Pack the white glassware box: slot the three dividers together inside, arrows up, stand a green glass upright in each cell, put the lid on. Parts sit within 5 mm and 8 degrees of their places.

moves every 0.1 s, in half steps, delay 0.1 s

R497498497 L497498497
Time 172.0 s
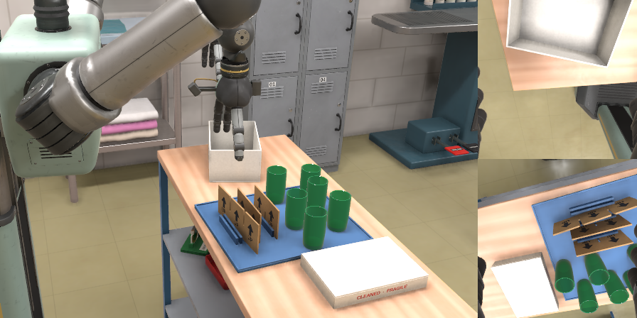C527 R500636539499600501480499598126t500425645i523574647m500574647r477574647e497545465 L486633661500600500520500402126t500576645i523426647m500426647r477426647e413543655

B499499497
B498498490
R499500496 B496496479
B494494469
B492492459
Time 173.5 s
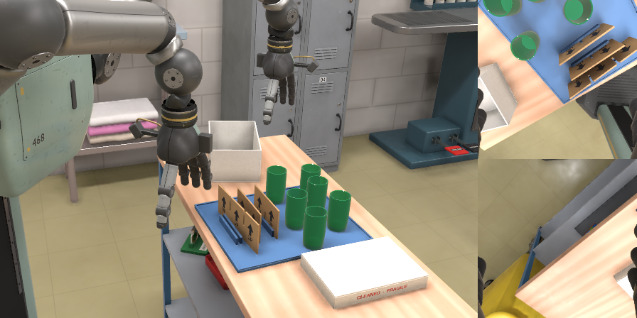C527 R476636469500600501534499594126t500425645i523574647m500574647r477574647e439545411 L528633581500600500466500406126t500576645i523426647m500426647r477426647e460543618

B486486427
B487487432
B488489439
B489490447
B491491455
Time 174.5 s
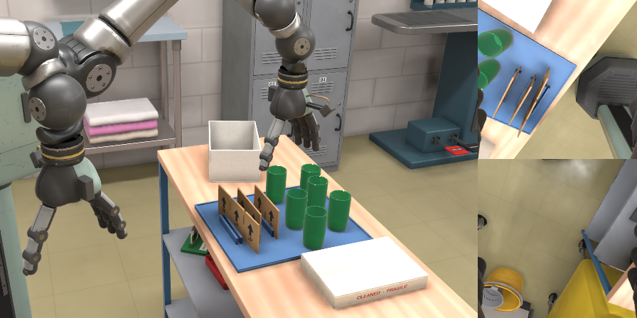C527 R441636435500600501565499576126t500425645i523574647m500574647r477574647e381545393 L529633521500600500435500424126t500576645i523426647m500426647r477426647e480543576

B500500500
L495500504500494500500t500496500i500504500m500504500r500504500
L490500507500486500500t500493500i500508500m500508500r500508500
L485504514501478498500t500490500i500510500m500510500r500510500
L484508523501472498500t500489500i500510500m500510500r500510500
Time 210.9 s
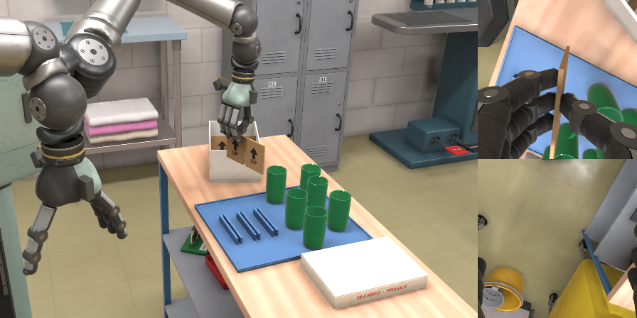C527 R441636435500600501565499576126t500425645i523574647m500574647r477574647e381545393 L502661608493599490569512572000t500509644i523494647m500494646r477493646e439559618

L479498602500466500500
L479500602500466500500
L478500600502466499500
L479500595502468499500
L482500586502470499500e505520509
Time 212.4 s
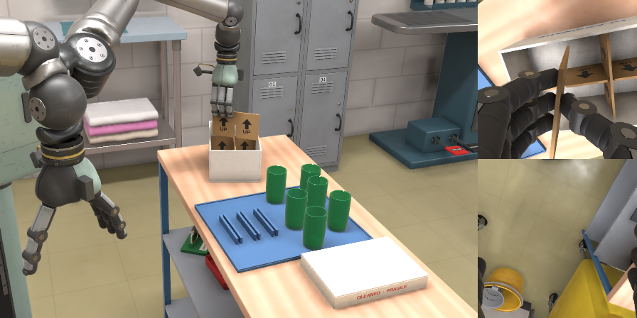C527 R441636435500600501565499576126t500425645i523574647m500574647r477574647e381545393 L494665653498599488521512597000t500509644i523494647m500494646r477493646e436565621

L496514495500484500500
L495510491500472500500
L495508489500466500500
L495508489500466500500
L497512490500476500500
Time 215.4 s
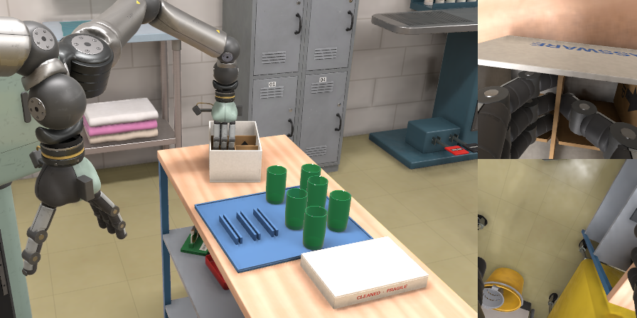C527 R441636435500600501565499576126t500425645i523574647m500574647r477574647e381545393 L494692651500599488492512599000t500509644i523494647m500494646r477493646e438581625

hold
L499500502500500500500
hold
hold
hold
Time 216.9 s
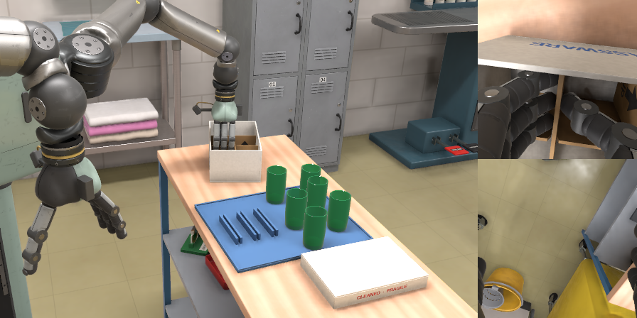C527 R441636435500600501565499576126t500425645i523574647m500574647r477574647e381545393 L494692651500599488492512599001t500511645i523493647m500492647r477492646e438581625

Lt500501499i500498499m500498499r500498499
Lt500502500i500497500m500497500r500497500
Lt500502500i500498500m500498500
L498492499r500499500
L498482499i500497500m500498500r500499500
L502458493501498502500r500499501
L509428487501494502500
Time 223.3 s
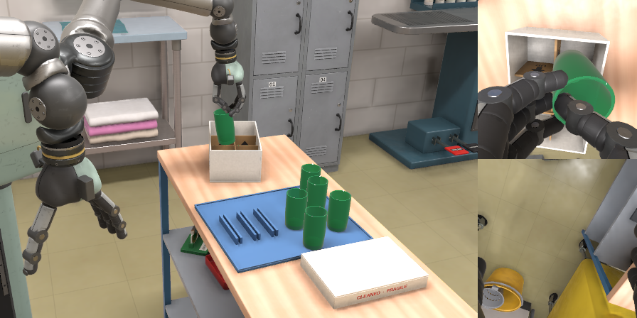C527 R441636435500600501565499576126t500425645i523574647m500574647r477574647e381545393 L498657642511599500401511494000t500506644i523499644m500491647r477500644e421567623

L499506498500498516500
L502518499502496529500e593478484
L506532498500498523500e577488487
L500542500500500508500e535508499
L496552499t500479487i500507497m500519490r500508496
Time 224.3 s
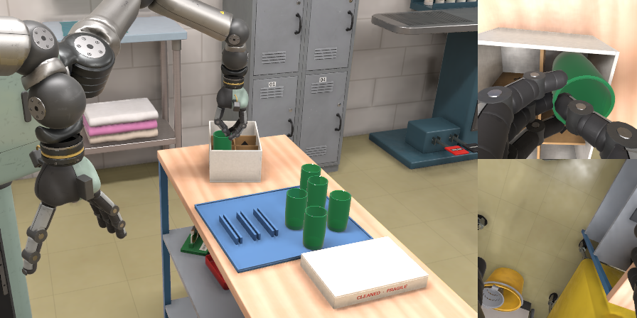C527 R441636435500600501565499576126t500425645i523574647m500574647r477574647e381545393 L499678642497600500400497492000t500506644i523499644m500491646r477501644e437572623

L496526501
L496520501
L498512501
L498508499
L498504499
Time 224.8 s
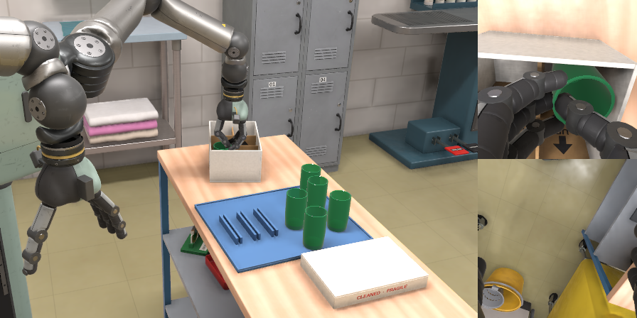C527 R441636435500600501565499576126t500425645i523574647m500574647r477574647e381545393 L499686642497600500400497492000t500506644i523499644m500491646r477501644e439575624

L498502499
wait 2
Lt500484492i500506498m500515493r500505498
Lt500494497i500502499m500505498r500502499
Lt500501500i500499500m500499500r500499500
hold
Li500499500m500499500r500499500
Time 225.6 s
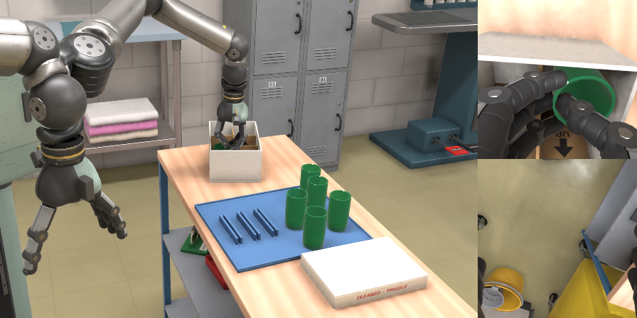C527 R441636435500600501565499576126t500425645i523574647m500574647r477574647e381545393 L499687642497600500400497492000t500508644i523498644m500490647r477500644e439576624

Lt500500499i500499500r500499500
Lt500503500i500497500m500497500r500497500
Lt500504499i500496500m500496499r500496500
Li500496500r500496500
Lt500501500i500498500m500498500r500498500
L498496501
L498482501m500499501
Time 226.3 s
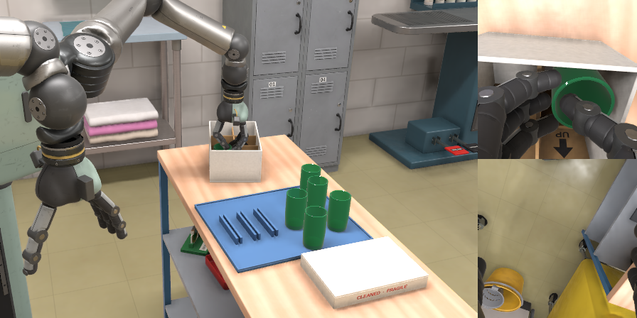C527 R441636435500600501565499576126t500425645i523574647m500574647r477574647e381545393 L499687642497600500400497492007t500511644i523494644m500487646r477495644e439576624

L499466498
L514444490499500498500t500501500i500497501m500501500r500496501
L532430481t500502501i500496502m500502500r500495502
L557442467499498496500i500496502m500502500r500494502
L579464455500498494500i500497501m500502500r500496502
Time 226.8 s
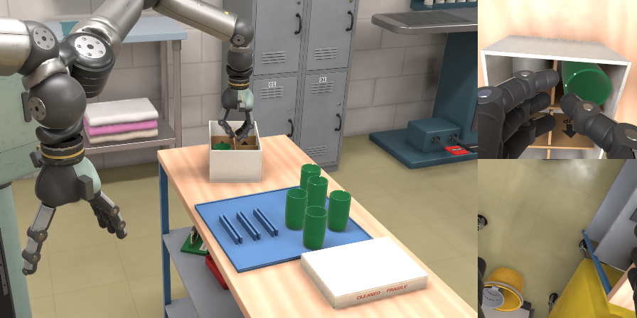C527 R441636435500600501565499576126t500425645i523574647m500574647r477574647e381545393 L504674639498600500400498492007t500512644i523491646m500487646r477492645e439571623

L588484452
L592494449500500494500i500498500
L591498448500498494500r500499500
L590498450500498494500
L588500451500500494500
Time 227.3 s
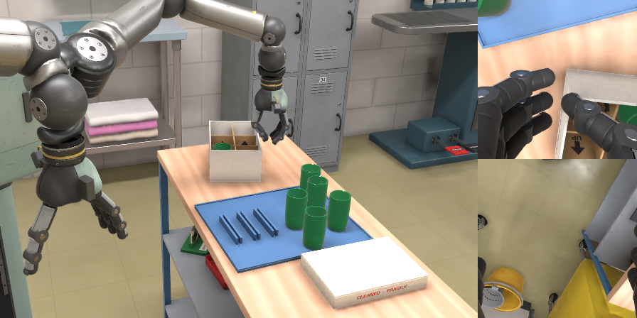C527 R441636435500600501565499576126t500425645i523574647m500574647r477574647e381545393 L530671626503600500401503490007t500513645i523488646m500488646r477489646e455575619

L590500450500500492500e571532466
L590502450500498492500e574532459
L588508451500498494500e574536452
L577514456500500494500e566548455
L561520464500500494500e552566463
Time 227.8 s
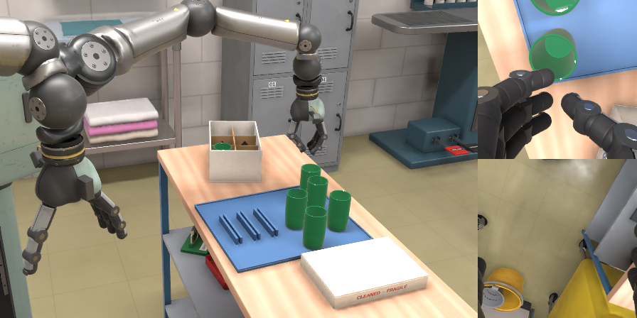C527 R441636435500600501565499576126t500425645i523574647m500574647r477574647e381545393 L555673613509600500401509490007t500513645i523488646m500488646r477488646e475584609

L537520477e532558474
L516520489e518540484
L501510498
hold
hold
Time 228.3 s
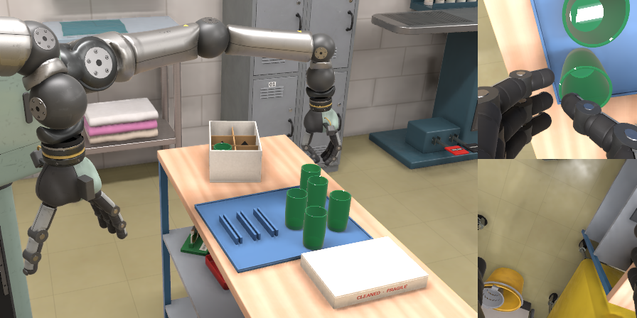C527 R441636435500600501565499576126t500425645i523574647m500574647r477574647e380545393 L562678609511599500401511489007t500513645i523488646m500488646r477488646e483596603

hold
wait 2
L494496500
hold
hold
L494498500
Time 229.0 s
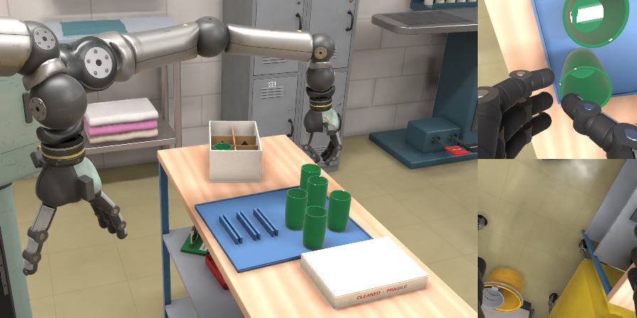C527 R441636435500600501565499576126t500425645i523574647m500574647r477574647e381545393 L562677609511599500401511490007t500513645i523488646m500488646r477488646e483595603

hold
L494498500
L494502500t500504500i500497500m500496500r500496500
L494512500i500496500
L496522499t500504500
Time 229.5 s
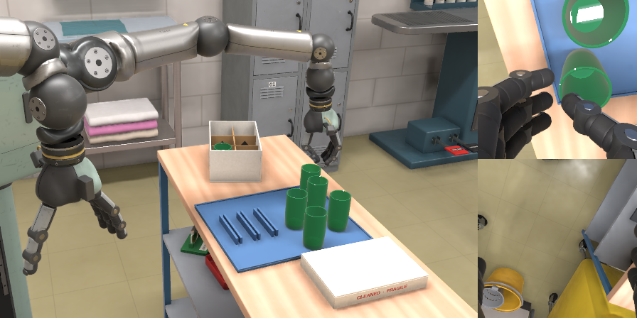C527 R441636435500600501565499576126t500425645i523574647m500574647r477574647e381545393 L562678609511599500401511490008t500513645i523488646m500488646r477488646e482595603

L498528499
L496526499
L494518502502498499500
L496506501
L496500499
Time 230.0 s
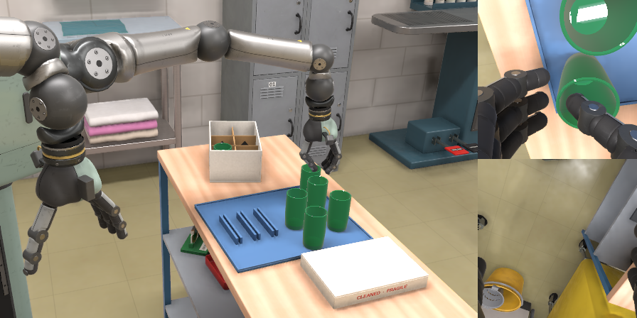C527 R441636435500600501565499576126t500425645i523574647m500574647r477574647e381545393 L563685609511599500401511489015t500517645i523484646m500485646r477485646e483598602

hold
hold
L494498500t500496500i500503500m500503500r500503500
Lt500495500i500504500m500505500r500504500
Lt500495500r500504500
Lt500495500i500504500m500505500r500505500
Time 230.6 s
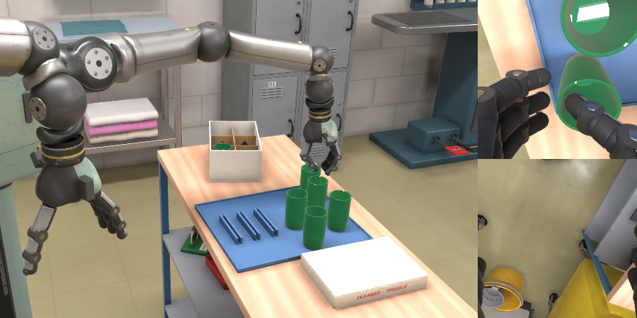C527 R441636435500600501565499576126t500425645i523574647m500574647r477574647e381545393 L563685609511599500401511489011t500515645i523486646m500487647r477486646e483598602

Lt500495500i500504500m500505500r500505500
Lt500495500i500504500m500505500r500505500
Lt500501500i500504500m500505500r500505500
Lt500501500i500504500m500501500r500504500
Li500504500m500500499
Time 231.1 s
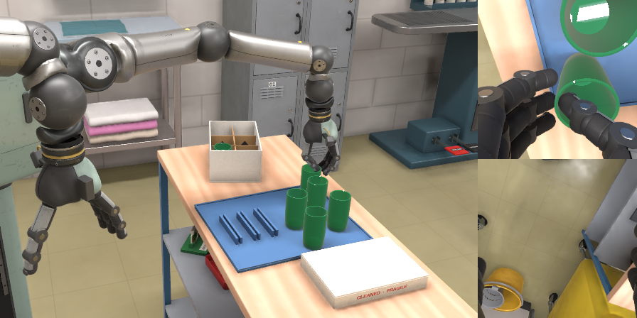C527 R441636435500600501565499576126t500425645i523574647m500574647r477574647e381545393 L563685609511599500401511489001t500510645i523492646m500492647r477493647e483598602

Lt500488495i500503498m500506497r500504498
Lt500478489i500507496m500511495r500508495
Lt500473484i500510494m500516493r500511493
L496490499t500477486m500517492r500509495
L494478500m500520491
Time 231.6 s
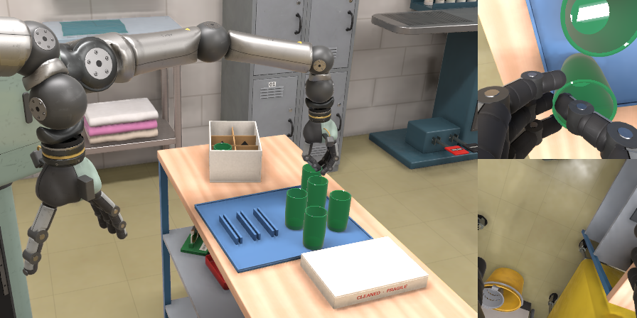C527 R441636435500600501565499576126t500425645i523574647m500574647r477574647e381545393 L563685609511599500401511489000t500506644i523498644m500491647r477499644e483598602

L492460500t500479487i500506497
L488442503
L480424510
L467412522e467412517
L451414534499502498500e456400521
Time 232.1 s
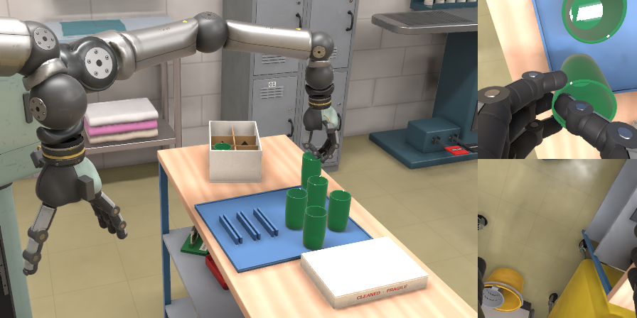C527 R441636435500600501565499576126t500425645i523574647m500574647r477574647e380545393 L561674610511599501401511489000t500506643i523499643m500491647r477500643e481590604

L436428545e443418526
L426448554498502501500e438442530
L422464561
L418478564
L418486562500502500500t500479488m500521490r500507497
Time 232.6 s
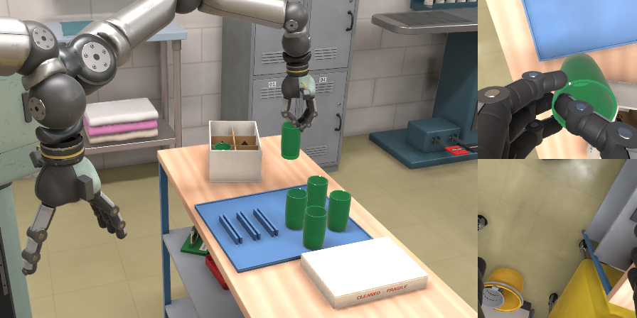C527 R441636435500600501565499576126t500425645i523574647m500574647r477574647e381545393 L545658623512599500401512490000t500506643i523499643m500491647r477500643e464569612

L418490562
L416494565501502502500
L418498564
L417500567500502500500
L416498565e442496514
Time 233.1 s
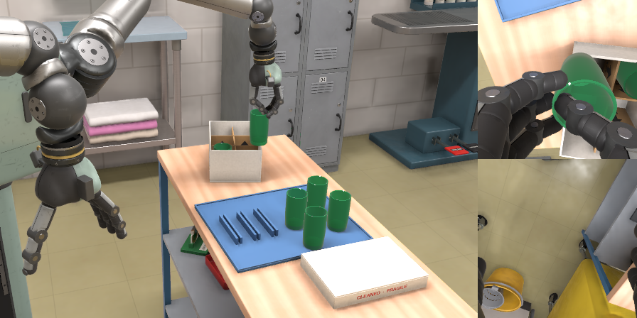C527 R441636435500600501565499576126t500425645i523574647m500574647r477574647e381545393 L523657640511599500401511492000t500506644i523499643m500492647r477500644e445563618

L416498565e447500513
L425498558501502502500
L434498554
L449498539
L464498527
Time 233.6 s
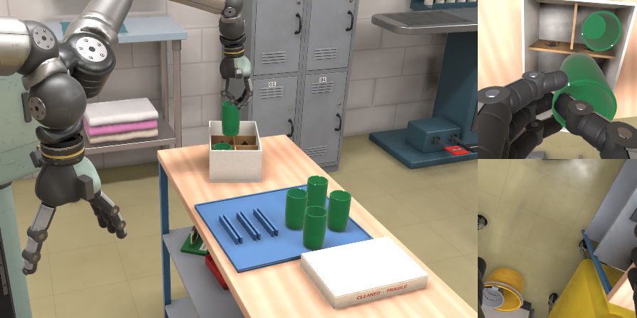C527 R441636435500600501565499576126t500425645i523574647m500574647r477574647e381545393 L502657656511599500401511493000t500506644i523499643m500492647r477500644e431562620

L479496514
L491496505
hold
hold
Lt500480488m500522489
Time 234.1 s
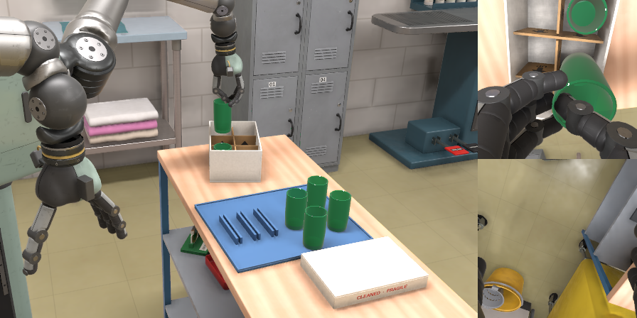C527 R441636435500600501565499576126t500425645i523574647m500574647r477574647e381545393 L498657660511599500401511493000t500506644i523499643m500492647r477500644e429561621

hold
hold
L498498501
hold
hold
L498496499
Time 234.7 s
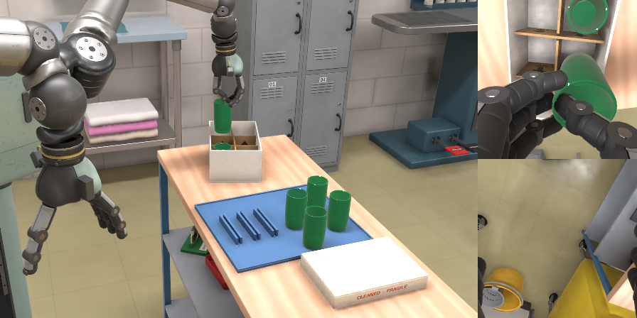C527 R441636435500600501565499576126t500425645i523574647m500574647r477574647e381545393 L498657660511599500401511493000t500506644i523499643m500492647r477500644e429562621

L498498499
L496506499
L495518497501500502500
L495530497
L498542499501500502500
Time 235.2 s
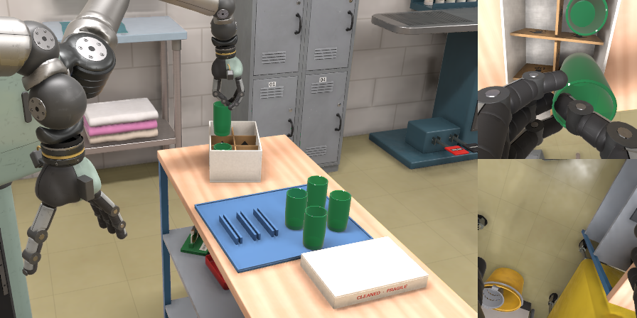C527 R441636435500600501565499576126t500425645i523574647m500574647r477574647e381545393 L498661660510599500401510493000t500506644i523499643m500492647r477500644e429562621

L498554501
L498562501
L498560501
L498554499t500480489i500505498m500523488
L498544499
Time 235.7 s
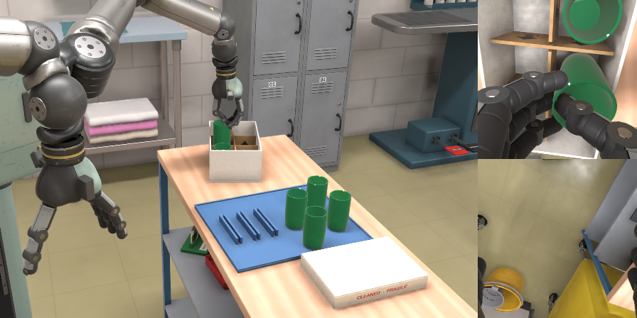C527 R441636435500600501565499576126t500425645i523574647m500574647r477574647e381545393 L498677660509600500401509493000t500506644i523499643m500492647r477500644e432570624

L498536499
L498526501
L496520499
L496512499
L498508499
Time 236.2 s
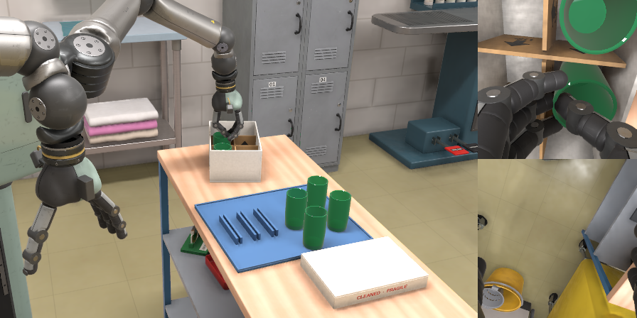C527 R441636435500600501565499576126t500425645i523574647m500574647r477574647e381545393 L498686660509600500401509493000t500506644i523499644m500492647r477500644e434576625

L498504501
L498502501
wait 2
L496500499t500490495i500502499m500512495r500504498
Lt500499500i500501500m500501500r500501500
Lt500501500i500499500m500499500r500499500
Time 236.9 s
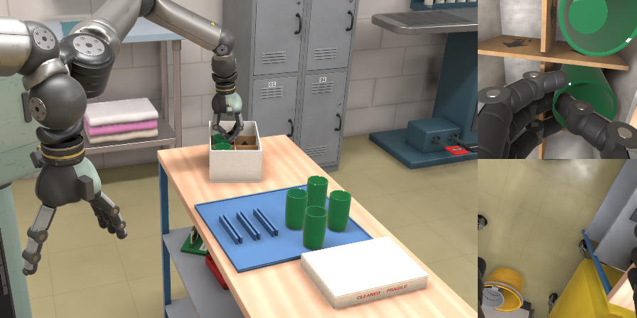C527 R441636435500600501565499576126t500425645i523574647m500574647r477574647e381545393 L498687660510600500401510493000t500506644i523499644m500492647r477500644e434577625

Li500499500
Lt500501500i500499500m500500499r500499500
Li500498500m500499500r500499500
Lt500504500i500496500m500497500r500496500
Lm500497500r500496500
Li500498500m500497500
Lm500497500r500499500
